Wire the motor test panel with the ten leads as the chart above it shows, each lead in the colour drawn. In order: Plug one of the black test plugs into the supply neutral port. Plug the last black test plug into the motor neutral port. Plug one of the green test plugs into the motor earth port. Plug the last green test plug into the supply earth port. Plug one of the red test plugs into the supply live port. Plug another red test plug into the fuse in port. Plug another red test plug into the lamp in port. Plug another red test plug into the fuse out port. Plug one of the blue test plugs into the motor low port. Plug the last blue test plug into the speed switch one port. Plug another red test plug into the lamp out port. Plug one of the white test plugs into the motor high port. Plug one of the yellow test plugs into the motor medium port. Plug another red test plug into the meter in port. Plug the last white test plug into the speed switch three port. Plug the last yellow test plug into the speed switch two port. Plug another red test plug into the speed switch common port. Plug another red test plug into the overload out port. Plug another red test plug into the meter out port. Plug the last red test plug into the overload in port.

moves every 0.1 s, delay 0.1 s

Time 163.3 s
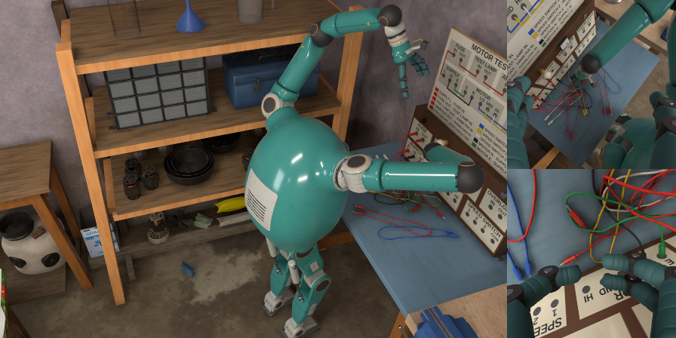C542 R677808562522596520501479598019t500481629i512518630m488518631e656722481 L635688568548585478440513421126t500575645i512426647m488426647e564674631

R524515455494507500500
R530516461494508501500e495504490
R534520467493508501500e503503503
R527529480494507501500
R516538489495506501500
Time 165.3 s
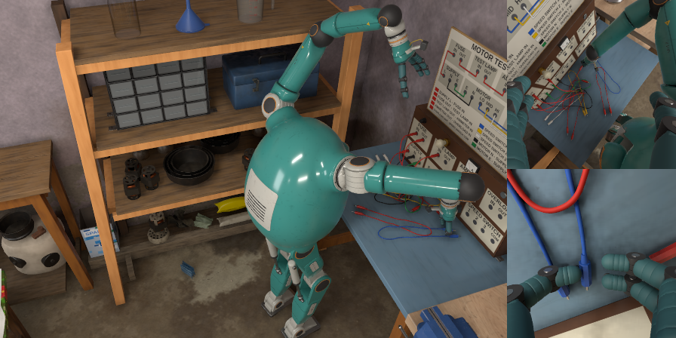C542 R695840543521598504511494599019t500481629i512518630m488518631e664732490 L635688568548585478440513421126t500575645i512426647m488426647e564674631

R502501508500488500500
R501502505500492500500
R500504502
hold
Ri500500501
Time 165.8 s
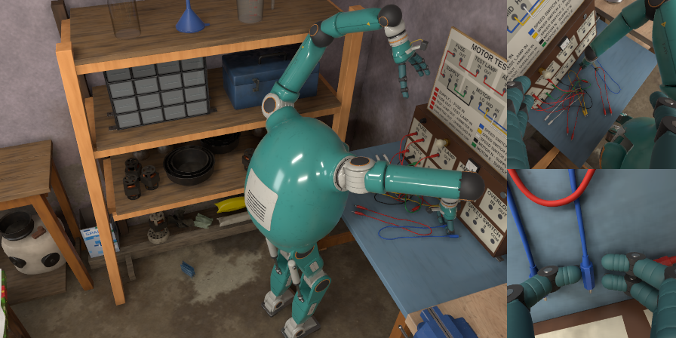C542 R696841546521598507497494600019t500481629i512517630m488518631e664733491 L635688568548585478440513421126t500575645i512426647m488426647e564674631

hold
hold
Rt500500501
Ri500501502
R499502499
R498502499
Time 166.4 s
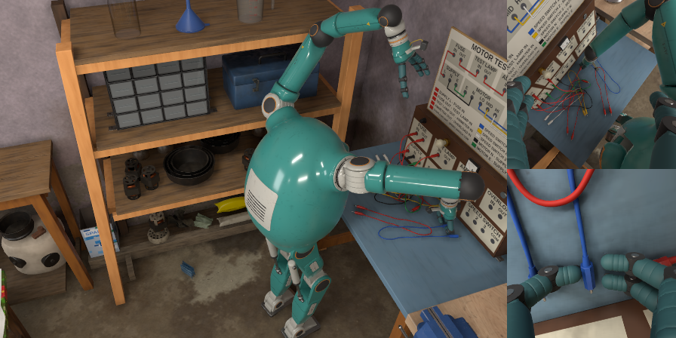C542 R696841546521598507497494600019t500482630i512517630m488518631e664733491 L635688568548585478440513421126t500575645i512426647m488426647e564674631

hold
Ri500501502
hold
hold
Rt500505500i500496501m500495500
hold
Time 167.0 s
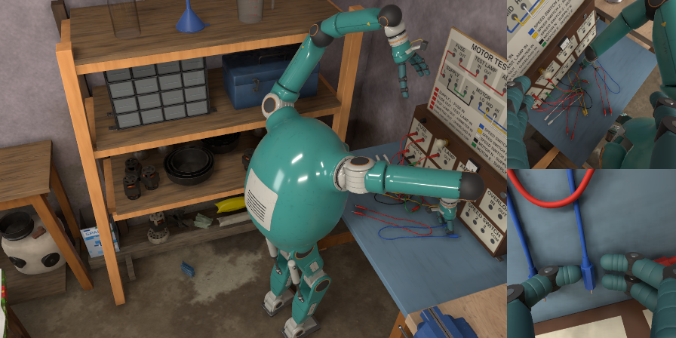C542 R696841546521598507497494600018t500482630i512517630m488518631e664733491 L635688568548585478440513421126t500575645i512426647m488426647e564675631

Ri500495501m500495500
R499502498t500504500i500495501m500495500
Rt500498500i500496501m500498500
Rt500499499i500500501
Rt500505496i500497498m500495497
